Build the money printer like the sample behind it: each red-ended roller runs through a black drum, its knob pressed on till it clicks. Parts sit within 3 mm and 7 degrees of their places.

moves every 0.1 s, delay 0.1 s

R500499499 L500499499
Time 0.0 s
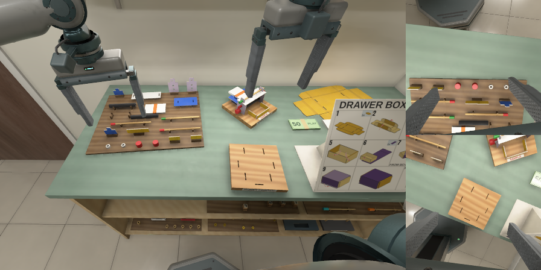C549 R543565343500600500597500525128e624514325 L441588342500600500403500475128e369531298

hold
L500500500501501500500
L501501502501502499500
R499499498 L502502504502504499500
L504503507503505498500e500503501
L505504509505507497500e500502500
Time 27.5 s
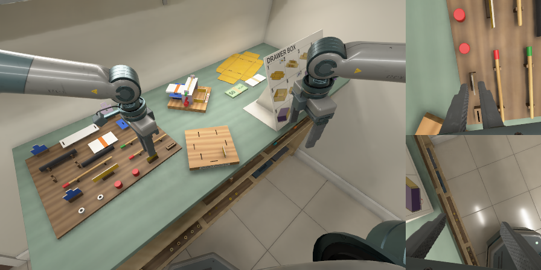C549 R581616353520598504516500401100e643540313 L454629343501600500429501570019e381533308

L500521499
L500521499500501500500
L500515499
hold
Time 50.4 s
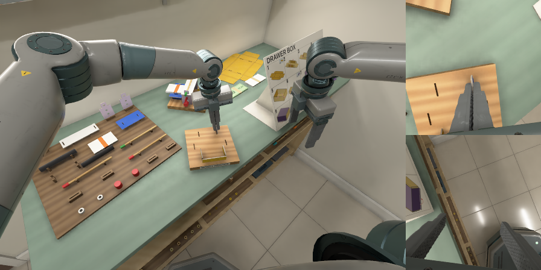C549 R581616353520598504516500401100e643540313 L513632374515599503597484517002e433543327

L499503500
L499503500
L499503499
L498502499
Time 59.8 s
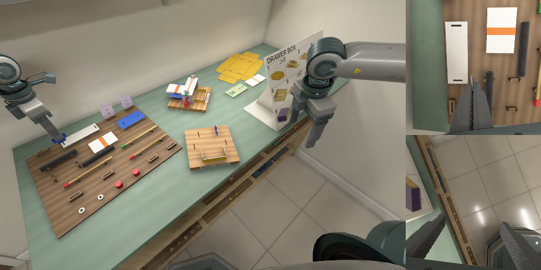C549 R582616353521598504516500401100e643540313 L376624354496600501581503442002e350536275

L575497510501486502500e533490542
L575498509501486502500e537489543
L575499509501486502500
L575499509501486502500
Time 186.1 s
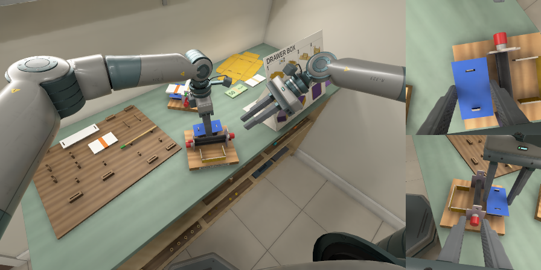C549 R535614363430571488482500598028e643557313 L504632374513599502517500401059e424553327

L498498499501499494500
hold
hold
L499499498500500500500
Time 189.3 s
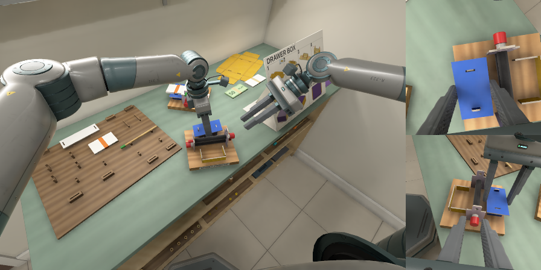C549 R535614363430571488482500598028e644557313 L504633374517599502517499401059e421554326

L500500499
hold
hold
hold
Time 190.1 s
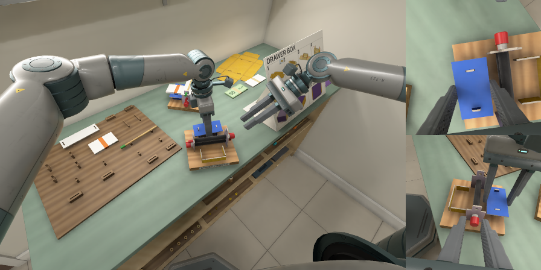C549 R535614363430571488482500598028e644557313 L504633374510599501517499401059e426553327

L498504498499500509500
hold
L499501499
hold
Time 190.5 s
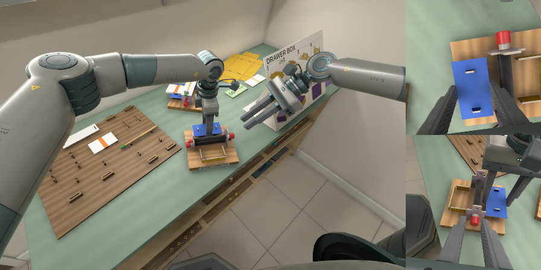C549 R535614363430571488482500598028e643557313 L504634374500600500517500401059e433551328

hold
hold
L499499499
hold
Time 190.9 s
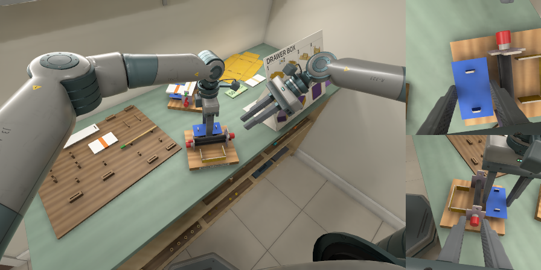C549 R535614363430571488482500598028e643557313 L504634374500600500517500401059e433552328

hold
hold
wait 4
L500499499500500500510
L500499499500500500508
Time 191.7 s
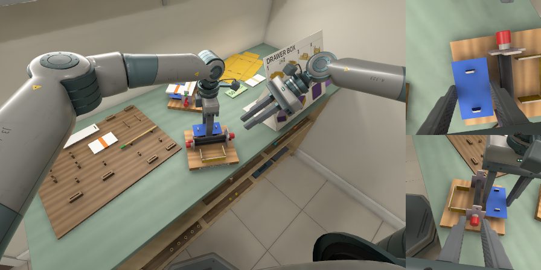C549 R535614363430571488482500598028e643557313 L504634374499600500517500401059e433551328

hold
hold
L499497498
L499491498
L497483498
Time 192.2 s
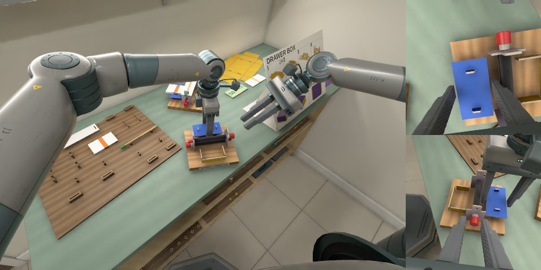C549 R535614363430571488482500598028e643557313 L504634373499600499517500401067e433551328

L493471499500499500500
L486461498500498500500
L474453497500495500500
L462452496500493499500
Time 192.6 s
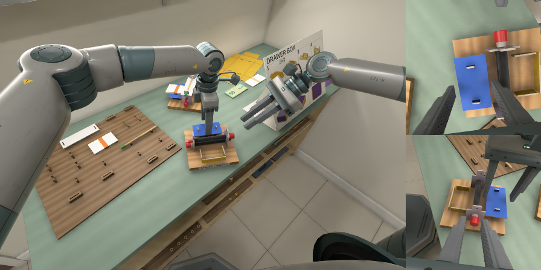C549 R535614363430571488482500598028e643557313 L502627373499600500518500402067e431547328

L448461495500491500500
L438474494500489500511
L432488494500488500500
L429499494500487500500
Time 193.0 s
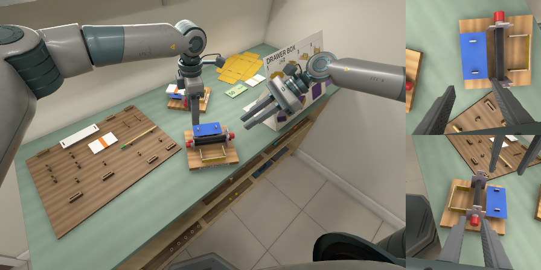C549 R535614363430571488482500598028e643557313 L488614372500600500526500404078e417539325

L428507493499487500500
L428513493499487500500
L429516493500488500500
L430518493500488500500
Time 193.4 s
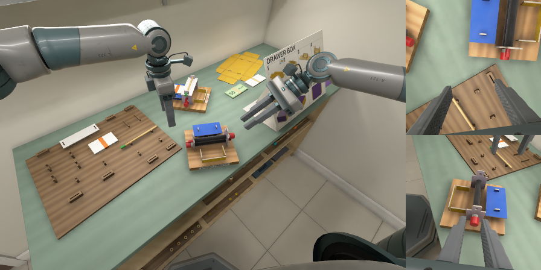C549 R535614363430571488482500598028e644557313 L466615371500600500540500408078e398539319

L430518493500488500500e453509475
L429518493500487500500e456507474
L429518494500487500500e458509473
L430518494500487500500e461511473
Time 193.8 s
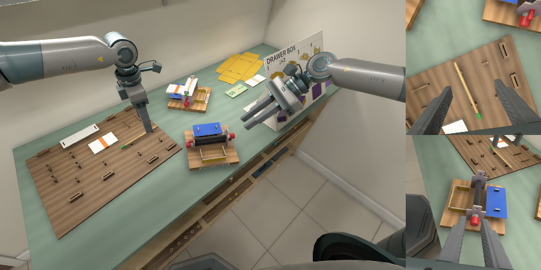C549 R535614363430571488482500598028e644557313 L444621369500600500552500415078e382542310

L430518493500488501500
L431518494500488501500
L436517494500489501500
L444516495500490500500
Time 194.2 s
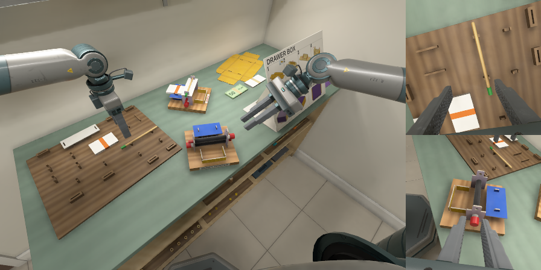C549 R535615363430571488482500598028e644557313 L422628367500600500563500423078e370546301

L460516496500493500500
L476516497
L489511498
hold
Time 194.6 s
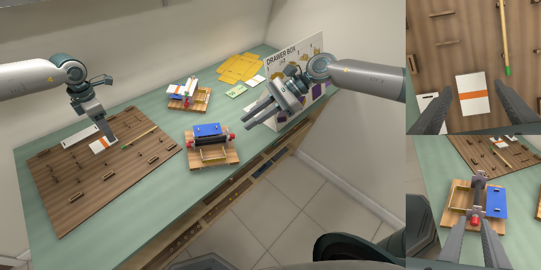C549 R535615363430571488482500598028e644557313 L407633366500600500570500429078e363549295

hold
hold
L500501499
L500507499
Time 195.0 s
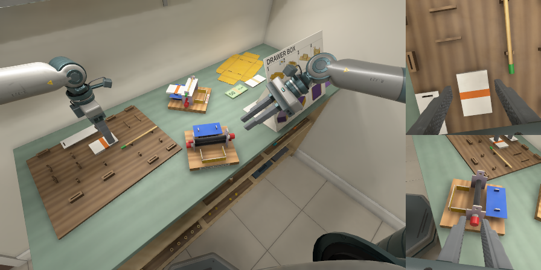C549 R535615363430571488482500598028e644557313 L406635366500600500570500429078e363550295

L500515499
L499520499
L499521499
L499515499
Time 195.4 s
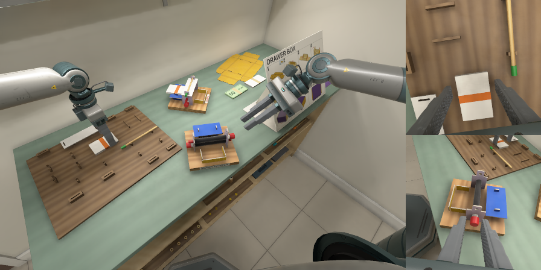C549 R535615363430571488482500598028e644557313 L406640366500600500570500429078e363552295

hold
hold
L500499499501500500480
L500499499
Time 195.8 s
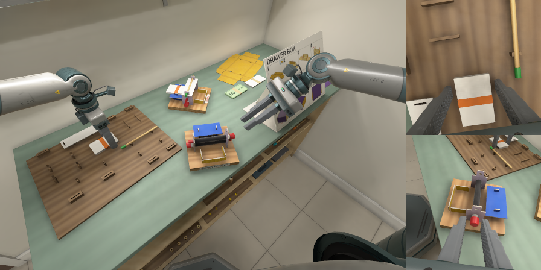C549 R535615363430571488482500598028e644557313 L406643366500600500570500429077e363554295

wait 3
L500499499500500500496
hold
hold
L499491499
L501482499500499500500
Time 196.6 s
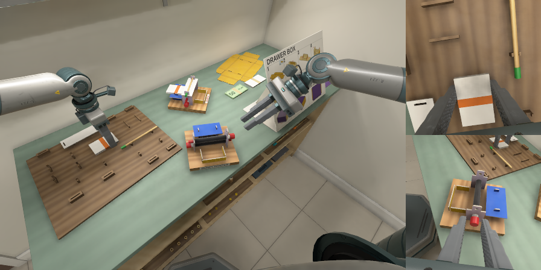C549 R535615363430571488482500598028e644557313 L406643366500600500570500429061e363554295

Re498501503 L512474501500496500500e506485506
L526471503500492500500
L545473505500487500500
L558476507500484500500
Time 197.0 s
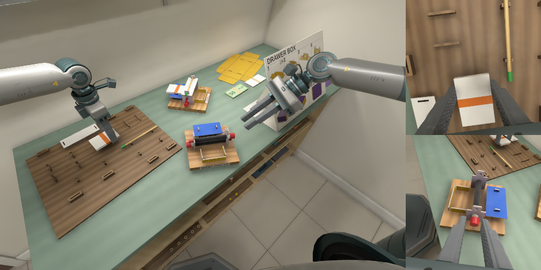C549 R535614363430571488482500598028e644556313 L411635367500600500574500432061e364550296

L568479508500481500500
L571481509500480500500
L572481509500479500500
L572481509500479499500e549489532
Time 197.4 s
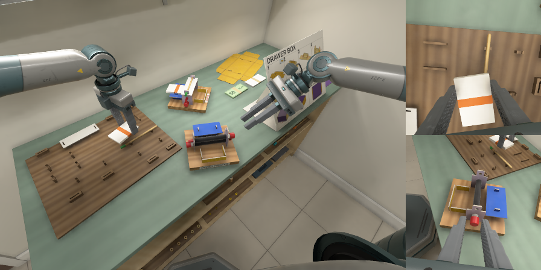C549 R535614363430571488482500598028e644556313 L431628370499600500586500449061e375546305

L572480509501480499500
L572480509501480500500
L572481508500480500500
L572481508500479500500
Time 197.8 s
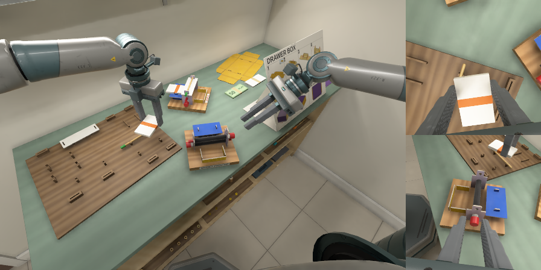C549 R535614363430571488482500598028e644556313 L454622373500600500595500470061e390542315

L572481509500479500500
L572481509501479499500
L572481509501479499500
L571484508501480500500
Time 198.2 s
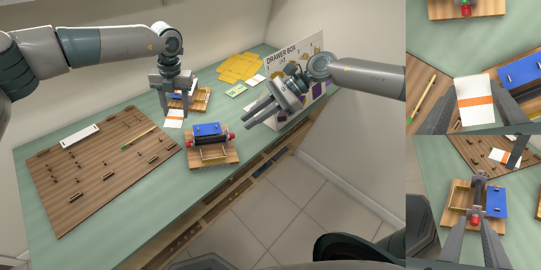C549 R535614363430571488482500598028e644556313 L477617377500600500600500493061e409539323

L568495507501481500500
L560509507501483500500
L541525504501488500500
L522535502
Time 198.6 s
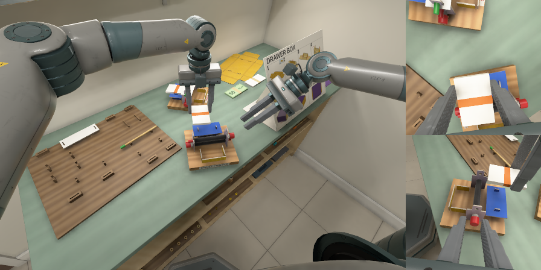C549 R535614363430571488482500598028e643556313 L498616380499600500599501513061e430539327

L507535500
L501529499500499499500
L499518499
L499509498
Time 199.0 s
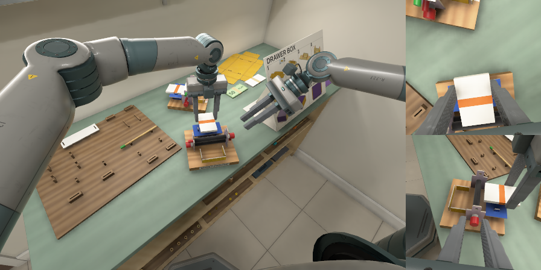C549 R535614363430571488482500598028e643556313 L502627380500600500599500517061e436545328

hold
hold
L499499499
hold
L500500499
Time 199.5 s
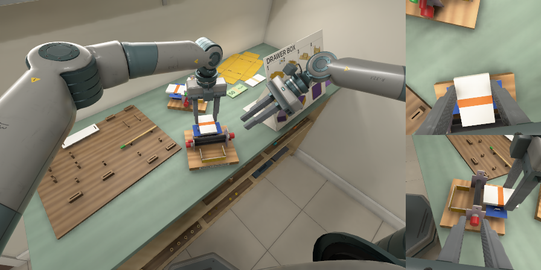C549 R535614363430571488482500598028e643556313 L502628380500600500598500517061e436547328

L500504498
L500507498
L499508498
L499507499
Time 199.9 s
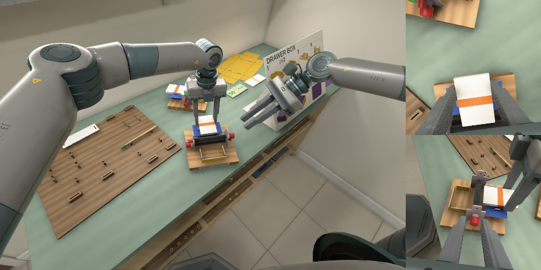C549 R535614363430571488482500598028e643556313 L502630380500600500598500517061e436548328

L499506499
L500505499
hold
hold
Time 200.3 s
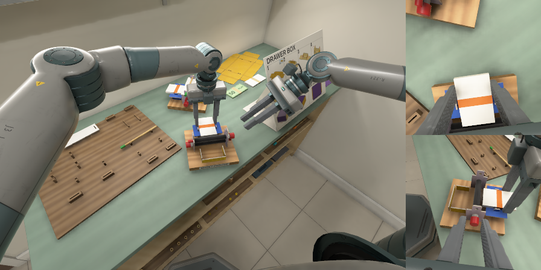C549 R535614363430571488482500598028e643556313 L502632380500600500598500517061e436549328

L499499498
hold
hold
L499499499500500500510
L499499499500500500509
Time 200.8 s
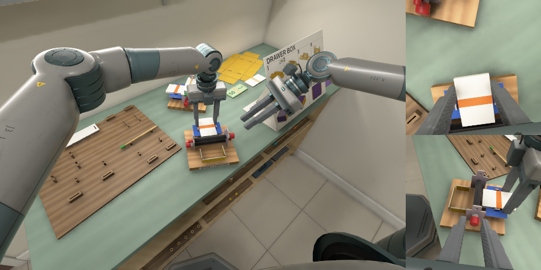C549 R535614363430571488482500598028e643556313 L502632380500600500598500517061e436550328

hold
hold
L499497498
L499490498
L497482498500501500500
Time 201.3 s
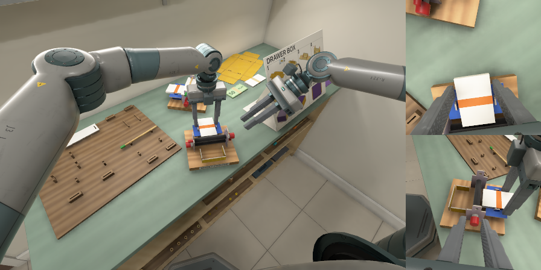C549 R535614363430571488482500598028e643556313 L502632380500600500598500517070e436550328

L486475498500503500500
L471472497500506500500
L452476496500510500500
L437482494500513500500
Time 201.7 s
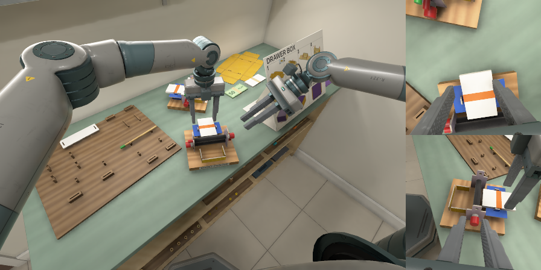C549 R534614363430571488482500598028e643556313 L499626380500600500599500515070e432546328

L428490493500516500500e438491488
L424495493500516500494e437494485
L423499493500517500500e438497482
L424502493499517500500
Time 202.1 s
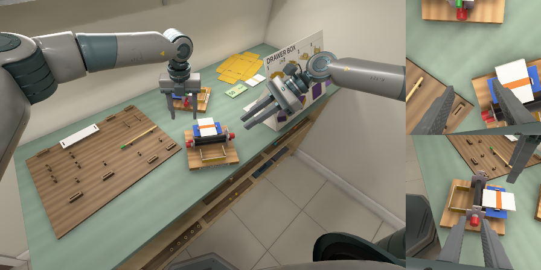C549 R535614363430571488482500598028e644556313 L478622378500600500600500499064e413542324

L424503493499517500500
L424504493499516500500
L423506493500516500500
L423506493500516500500
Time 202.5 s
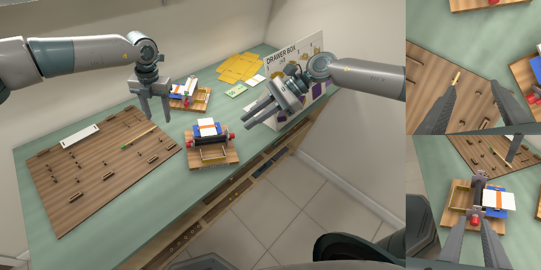C549 R535614363430571488482500598028e644556313 L454623376500600500598500481064e394542317

L423507493500517500500
L424506493500516500500
L424507493500516500500
L424506493500516501500e465505473
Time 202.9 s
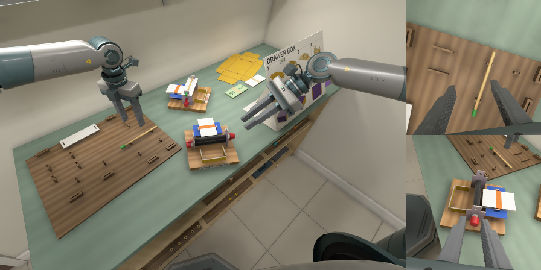C549 R535614363430571488482500598028e644556313 L430625375500600500593500463064e378544308

L423507493500517501500e467505472
L423506493500517501500e470506473
L423507493500517500500e472508473
L425507493500516500500e476508476
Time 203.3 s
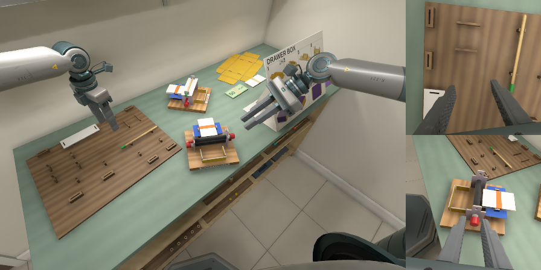C549 R535614363430571488482500598028e644556313 L406628373500600500585500447064e367546298

L429507493500515500500e480508479
L437506494500514500500e485505483
L453509495501510500500e490507490
L470512497501506501500e495509495
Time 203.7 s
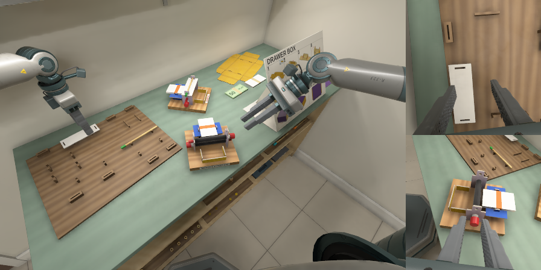C549 R535614363430571488482500598028e644556313 L383630371501600500574499433064e359548290

L486510498e499509500
L494506499500501501500e502505502
L498502499
hold
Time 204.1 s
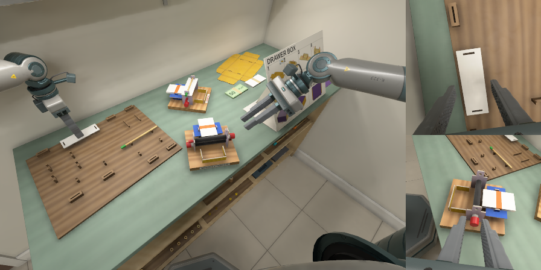C549 R535614363430571488482500598028e644556313 L376634371500600500571500429064e357550288

hold
hold
L500506499
L501514499
L501520499
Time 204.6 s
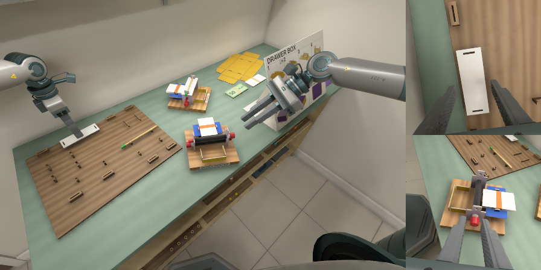C549 R535614363430571488482500598028e644556313 L376634371500600500571500429064e357550288

L501521499
L500514499
L500508499
hold
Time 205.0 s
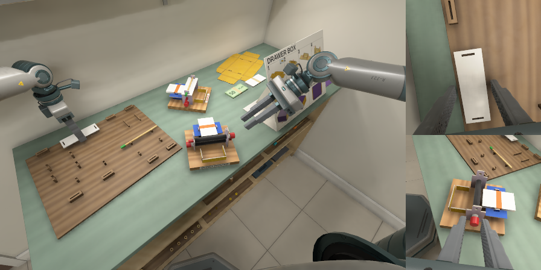C549 R535614363430571488482500598028e644556313 L376640370500600500570500429064e358553289

L500500499501501500479
hold
hold
L500499499500500500500
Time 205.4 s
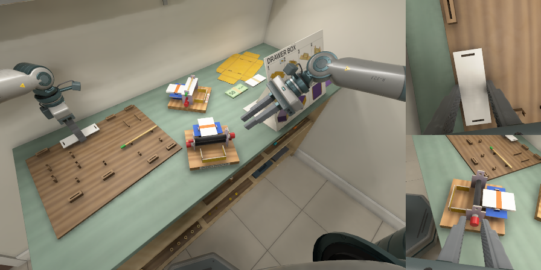C549 R535614363430571488482500598028e644556313 L376641371500600500570500429047e358554289

hold
L500499499500500500495
hold
hold
L500491499
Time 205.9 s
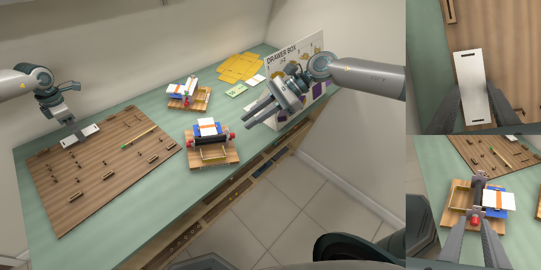C549 R535614363430571488482500598028e644556313 L376641371500600500570500429047e358554289

L502482499
L511474498500501499500
L525470497501503498500
L542471495502506496500
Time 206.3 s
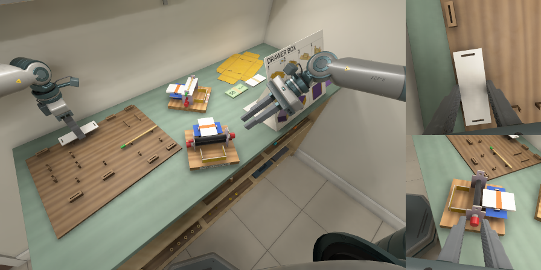C549 R535614363430571488482500598028e644556313 L378636370500600501570500428047e358552289

L557473494503508495500
L566477492503509495500
L571477493503509495500e510489511
L572477492503509494500
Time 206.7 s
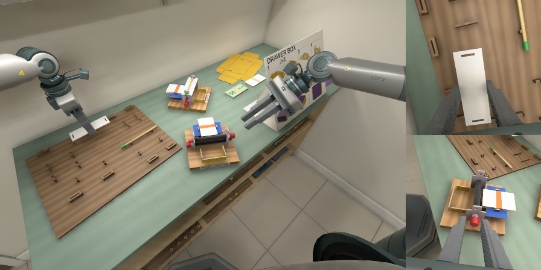C549 R535614363430571488482500598028e644556313 L395628369505600504563500423047e358548289

L573478492503510494500
L572478492503510494500
L572478492503510494500
L572477492503510494500
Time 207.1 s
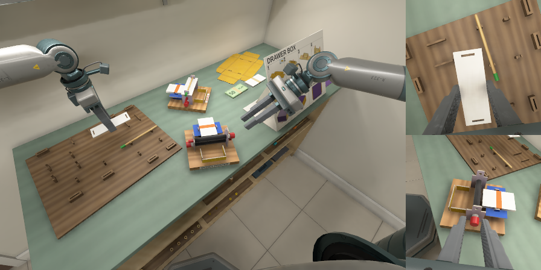C549 R535614363430571488482500598028e644556313 L418621367511599506555499416047e361545293

L572477492503510494500e522492521
L572477492503510494500e524492522
L572477492503510494500e527491523
L572479491503509494500e530492524
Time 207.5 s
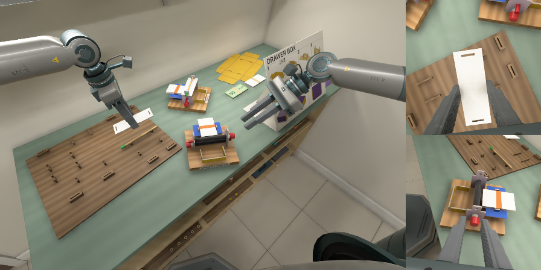C549 R535614363430571488482500598028e644556313 L441614365517598508545499411047e368542299

L572479491503509494500
L573482491503510494500
L573486491503510494500
L574491491502510493500
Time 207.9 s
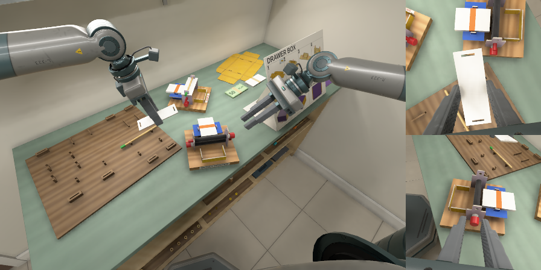C549 R535614363430571488482500598028e644556313 L464608363524597509536500407047e377539306

L575495491502510493500
L574500490502510493500
L572503491502510493500e543508523
L563508492502509494500e540511520
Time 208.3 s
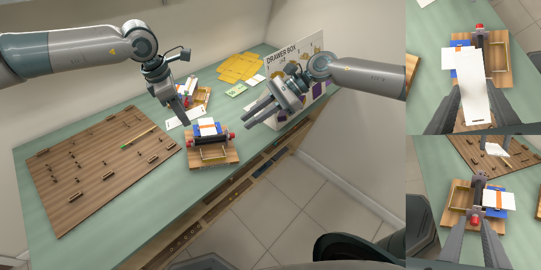C549 R535614363430571488482500598028e644556313 L488606361532595508525500403047e390540315

L552513493501507495500
L534518494
L518518496501502498500
L506514498501501499500
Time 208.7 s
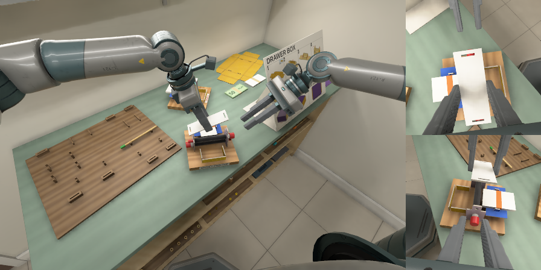C549 R535614363430571488482500598028e643556313 L504611359536593506518500402047e401544320

hold
hold
hold
hold
L499500499
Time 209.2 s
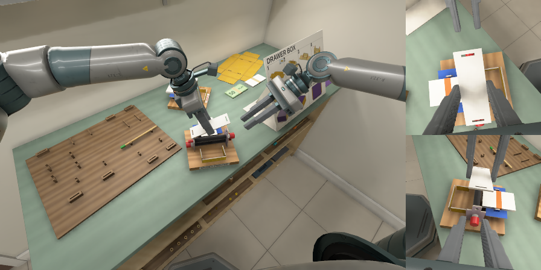C549 R535614363430571488482500598028e644556313 L505614359537593507517500401047e402547321

L499501499
L499502499
L500502499
hold
L501501499
